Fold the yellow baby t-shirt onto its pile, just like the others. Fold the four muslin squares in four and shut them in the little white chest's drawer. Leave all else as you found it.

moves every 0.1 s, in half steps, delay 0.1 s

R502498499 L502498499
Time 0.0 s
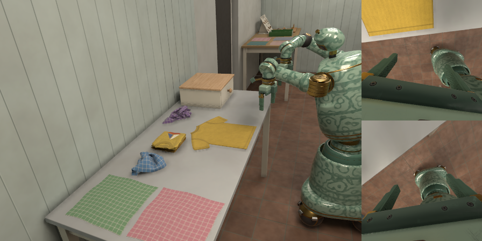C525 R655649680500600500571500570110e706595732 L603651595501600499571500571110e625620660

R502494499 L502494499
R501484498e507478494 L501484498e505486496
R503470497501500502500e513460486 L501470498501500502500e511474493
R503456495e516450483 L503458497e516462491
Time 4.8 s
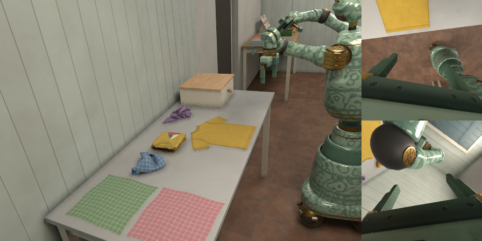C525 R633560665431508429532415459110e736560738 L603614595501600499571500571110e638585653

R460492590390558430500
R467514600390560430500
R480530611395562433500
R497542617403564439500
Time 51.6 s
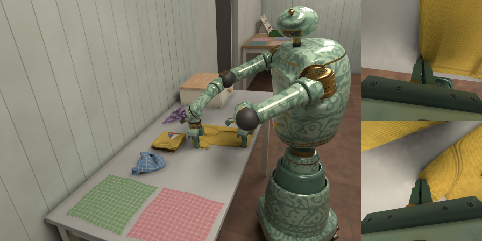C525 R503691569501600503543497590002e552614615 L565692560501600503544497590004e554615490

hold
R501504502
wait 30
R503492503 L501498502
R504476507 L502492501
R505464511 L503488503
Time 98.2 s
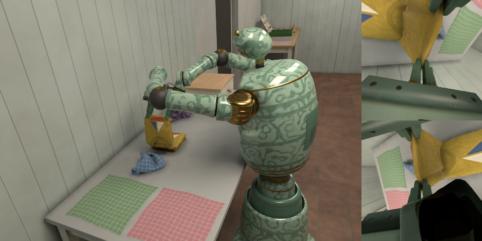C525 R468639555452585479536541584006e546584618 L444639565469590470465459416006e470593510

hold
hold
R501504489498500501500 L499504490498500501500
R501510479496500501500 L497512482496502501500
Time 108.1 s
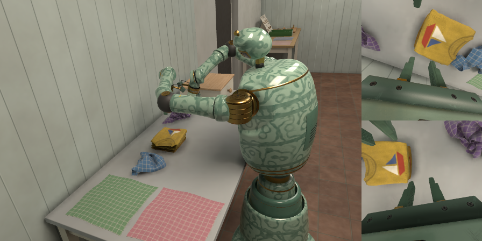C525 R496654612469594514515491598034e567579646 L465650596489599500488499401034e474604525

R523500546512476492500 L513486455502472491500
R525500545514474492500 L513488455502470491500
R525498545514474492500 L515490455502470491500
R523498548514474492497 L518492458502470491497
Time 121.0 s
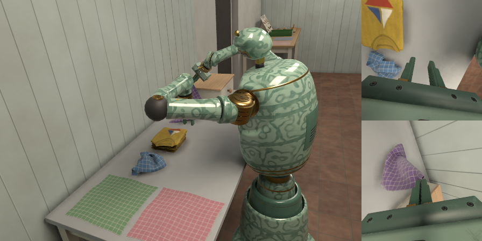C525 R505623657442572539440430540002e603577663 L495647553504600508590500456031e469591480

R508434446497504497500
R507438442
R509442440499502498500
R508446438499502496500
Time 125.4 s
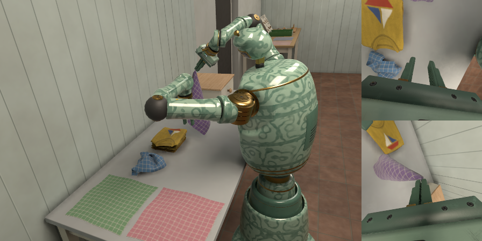C525 R511593605447574541441433545002e590545634 L495647552504600508590500456031e469591480

hold
hold
hold
hold
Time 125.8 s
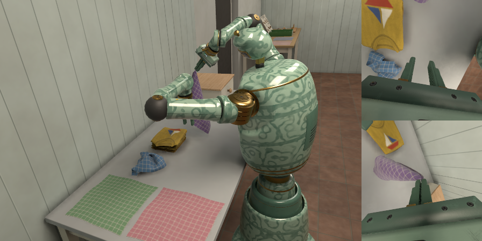C525 R511593605447574541441433545002e590545634 L495647552504600508590500456031e469591480

hold
hold
hold
hold
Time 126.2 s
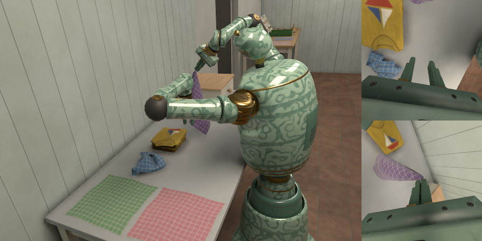C525 R511593605447574541441433545002e590545634 L495647552504600508590500456031e469591480

hold
hold
hold
hold
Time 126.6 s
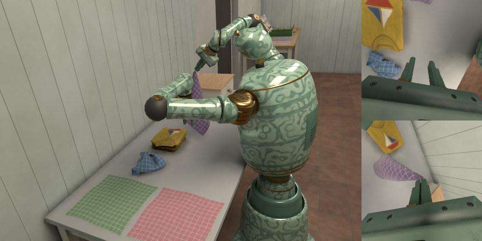C525 R511593605447574541441433545002e590545634 L495647552504600508590500456031e469591480

hold
hold
hold
hold
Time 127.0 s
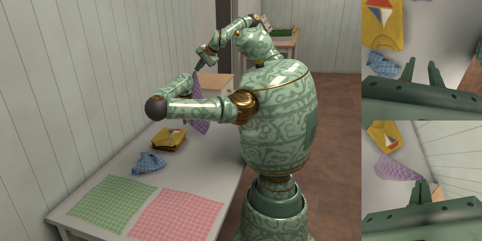C525 R511593605447574541441433545002e590545634 L495647552504600508590500456031e469591480

hold
hold
hold
B500499501
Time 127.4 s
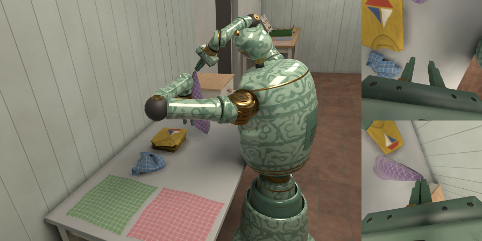C525 R511593605447574541441433545002e590545634 L495647552504600508590500456031e469591480

B499493503
B496484506
B494474511
B492465515
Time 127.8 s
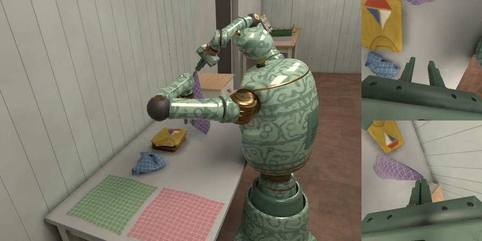C525 R514593607447574541440433544002e593545638 L499647555504600508591500458031e475591482

B491458518
B490452520
B489448522
B488445523
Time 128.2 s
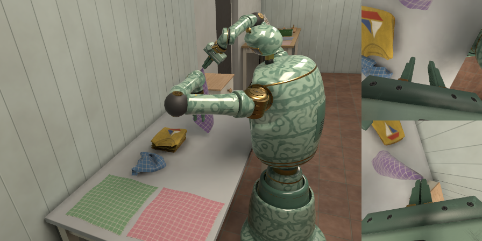C525 R525593616445574537438433541002e601545651 L512647562503600508593500463031e492591488

B488445523
B489448522
B490453520
B491459517
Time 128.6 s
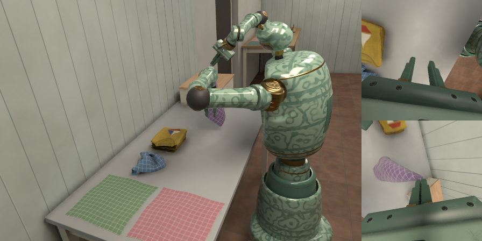C525 R536593626442574534435433537002e610545666 L527647572503600508595500469031e512591497

B493466514
B495474510
B497485506
hold
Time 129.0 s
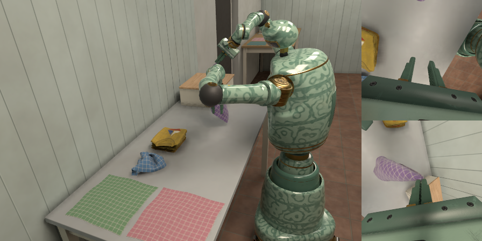C525 R542593632441574532434433535002e614545674 L534647578502600508596500472031e521591502

hold
hold
hold
hold
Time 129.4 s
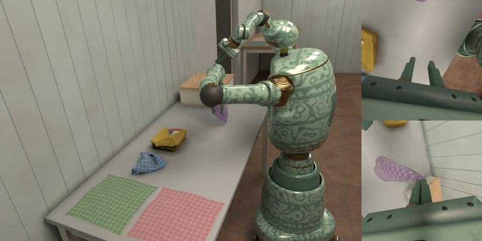C525 R541593632441574532434433535002e613545674 L534647578502600508596500472031e521591502

hold
hold
hold
hold
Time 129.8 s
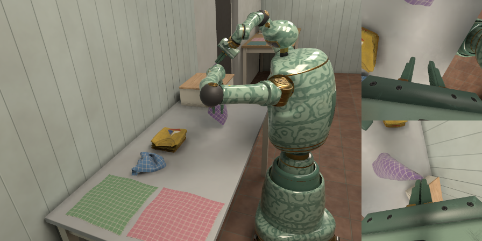C525 R541593632441574532434433535002e614545674 L534647577502600508596500472031e521591502

hold
hold
hold
hold
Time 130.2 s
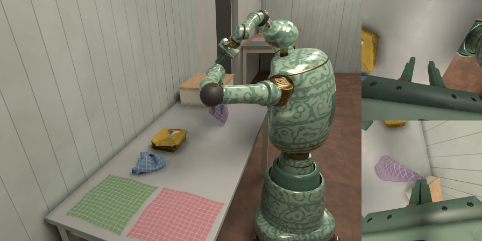C525 R541593632441574532434433535002e614545674 L534647577502600508596500472031e521591502

hold
hold
hold
hold
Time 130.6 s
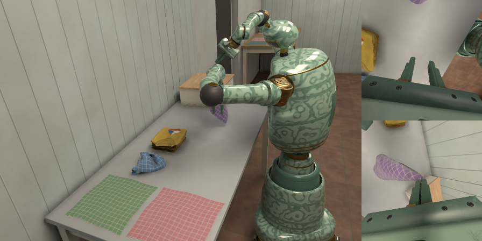C525 R541593632441574532434433535002e614545674 L534647577502600508596500472031e521591502

hold
hold
hold
hold
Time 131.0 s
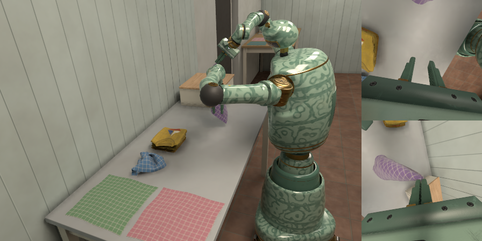C525 R541593632441574532434433535002e614545674 L534647577502600508596500472031e521591502

hold
hold
hold
hold
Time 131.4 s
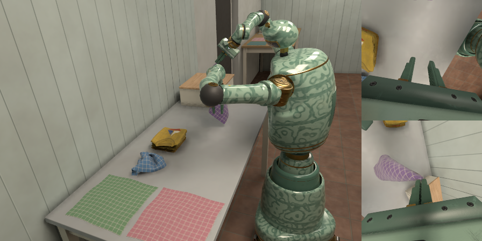C525 R541593632441574532434433535002e614545674 L534647577502600508596500472031e521591502

hold
hold
hold
hold
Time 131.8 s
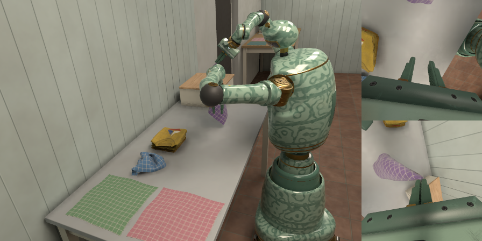C525 R541593632441574532434433535002e614545674 L534647577502600508596500472031e521591502

hold
hold
hold
hold
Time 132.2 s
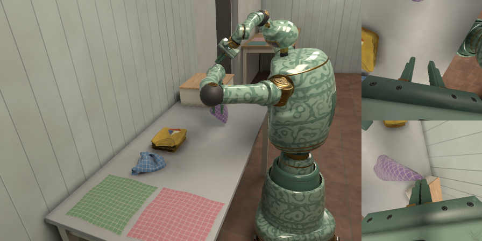C525 R541593632441574532434433535002e614545674 L534647577502600508596500472031e521591502

hold
hold
hold
hold
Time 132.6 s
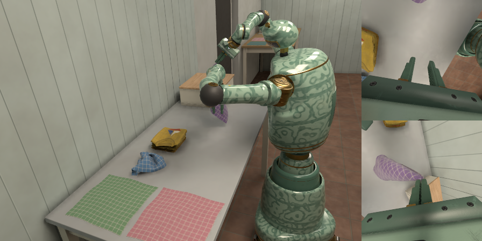C525 R541593632441574532434433535002e614545674 L534647577502600508596500472031e521591502

hold
hold
hold
hold
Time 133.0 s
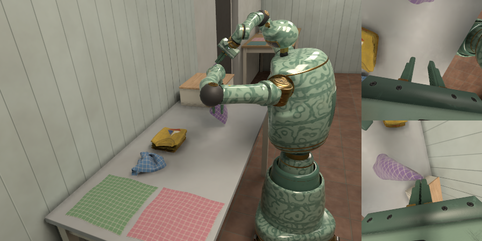C525 R541593632441574532434433535002e614545674 L534647577502600508596500472031e521591502

hold
hold
hold
hold
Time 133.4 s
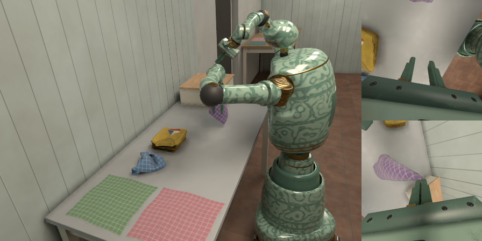C525 R541593632441574532434433535002e614545674 L534647577502600508596500472031e521591502

hold
hold
hold
hold
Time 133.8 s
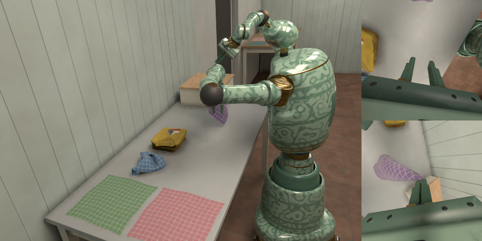C525 R541593632441574532434433535002e614545674 L534647577502600508596500472031e521591502

hold
hold
hold
hold
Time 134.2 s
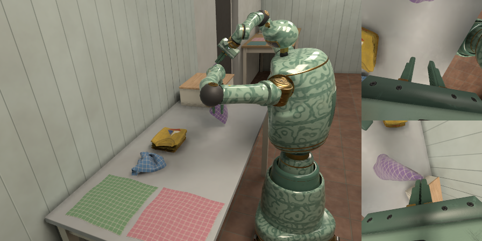C525 R541593632441574532434433535002e614545674 L534647577502600508596500472031e521591502

hold
hold
hold
hold
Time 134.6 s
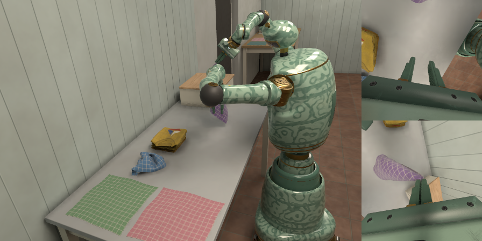C525 R541593632441574532434433535002e614545674 L534647577502600508596500472031e521591502

hold
L493500506508502498500
L485500512515504496500
L478502518521504492500
L477502521523504492500
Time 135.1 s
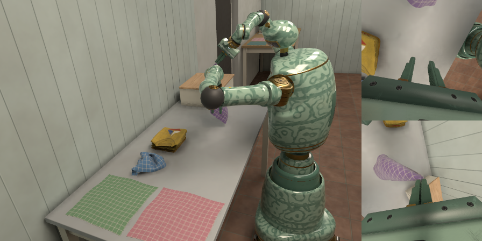C525 R541593632441574532434433535002e614545674 L530647580507598519595499470031e522595499

L477502523525506491500
L476502525527506491500
L476504527528506490500
L475504530530506490500
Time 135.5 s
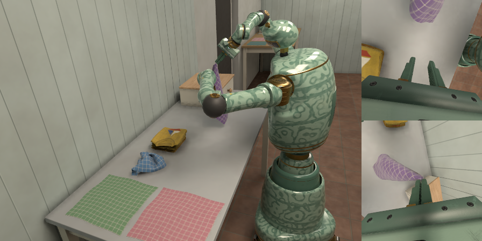C525 R541593632441574532434433535002e614545674 L526648585514593534594499466031e523602494

L475504530532506489500
L475504530532508489500
L475502532532508489500
L478502533532506489500
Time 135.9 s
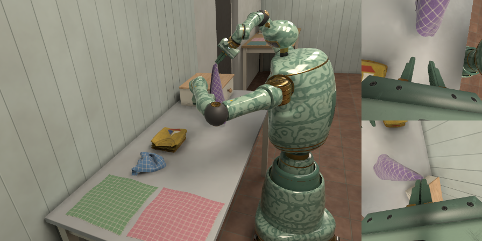C525 R541593632441574532434433535002e614545674 L520649592525579555592499460031e524610492

L480504534532506487500
L483504536531506485497
L486504539531504485500
L486504541530504488500
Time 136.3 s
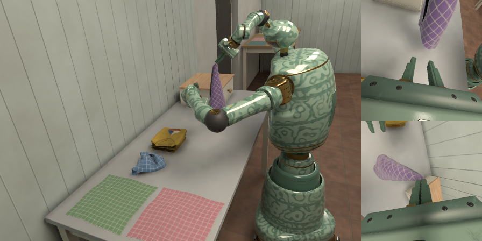C525 R541593632441574532434433535002e614545674 L516650599534565569590499457028e524618494

L491504542530504488500
L493504541527504486500
L496504540524504487500
L498504538522504490500
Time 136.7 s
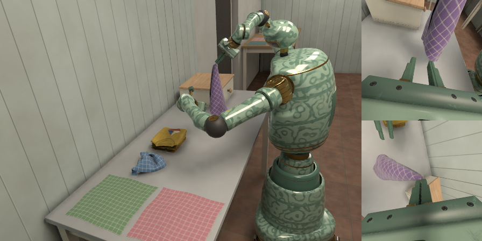C525 R541593632441574532434433535002e614545674 L514651609542545579588499453028e524627500

L499502534520502490500
L497502528518502491500
L498500517511502495500
hold
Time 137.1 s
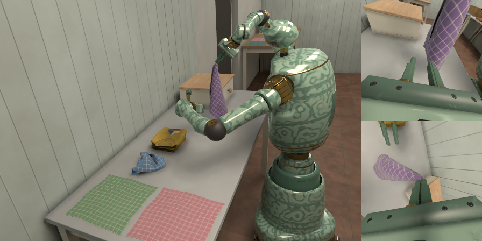C525 R541593632441574532434433535002e614545674 L514652614546534582587500452028e524633505

L502500501
hold
L502500499
hold
R502500491 L497496490499500502500
